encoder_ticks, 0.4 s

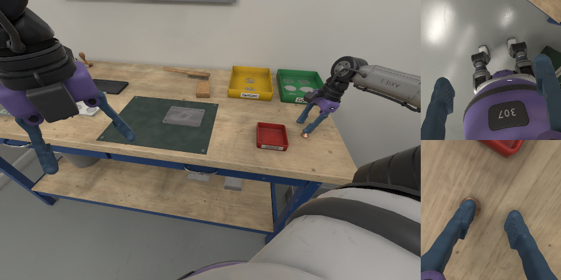R joints 111 106 -117 92 -81 79 -74, 320 -622 30, 13 22 -97, 86 -50 1, 39. L joints 107 12 -82 100 -71 98 -89, 376 -6 245, 0 0 -100, 0 -100 0, 100. Torso joints 265. Camera 105 -46 457, 58 -41 -71, -58 -82 0
3312,3250,720,3094,1121,2949,1207,39,3266,2185,1118,3188,1237,3166,1032,100,265

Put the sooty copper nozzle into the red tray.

3312,3241,686,3080,1130,2921,1193,24,3266,2179,1117,3177,1237,3168,1028,100,264
